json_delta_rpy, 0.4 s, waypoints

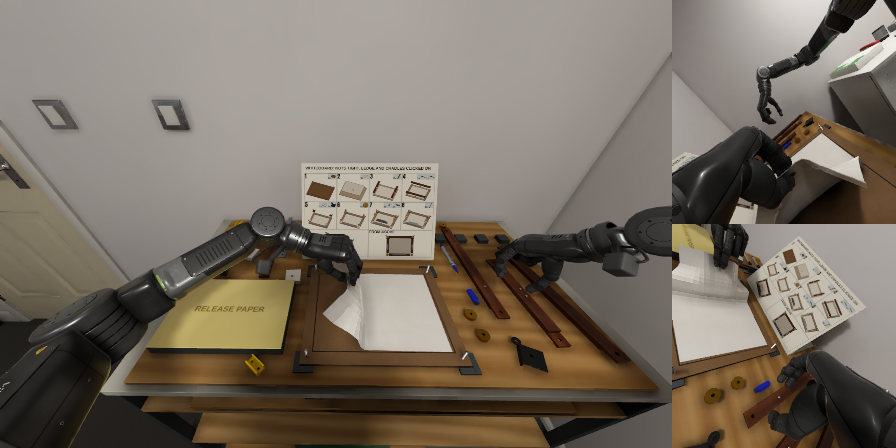R 462 -398 144, 0 1 -100, 82 57 0, 40, tips 15 19 125, 24 74 126, 7 75 125, -10 40 66, -22 39 60. L 476 -41 128, -8 -49 -87, 14 86 -50, 0, tips 15 -35 123, 22 -46 123, 6 -44 122, -10 -43 56, -22 -41 51. Base. Head 0 30. Camera 137 -3 530, 81 0 -59, 0 -100 0

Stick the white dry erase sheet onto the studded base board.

{"right": {"position": {"x": -0.5, "y": 0.3, "z": 0.4}, "thumb": {"thumb_x": 0.1, "thumb_y": -0.3, "thumb_z": 0.0}, "index": {"index_x": 0.0, "index_y": 0.1, "index_z": 0.0}, "middle": {"middle_x": 0.0, "middle_y": 0.1, "middle_z": -0.4}, "ring": {"ring_x": 0.2, "ring_y": 0.0, "ring_z": 0.3}, "little": {"little_x": 0.5, "little_y": 0.2, "little_z": 0.1}}, "left": {"position": {"x": -0.2, "y": -15.0, "z": 5.8}, "thumb": {"thumb_x": 1.6, "thumb_y": -32.0, "thumb_z": -16.0}, "index": {"index_x": -3.7, "index_y": 12.3, "index_z": -6.8}, "middle": {"middle_x": -2.0, "middle_y": 17.0, "middle_z": -12.0}, "ring": {"ring_x": -0.1, "ring_y": -0.3, "ring_z": -0.1}, "little": {"little_x": 0.4, "little_y": 0.0, "little_z": -0.1}}, "head": {"pan": -0.1, "tilt": 0.0}}
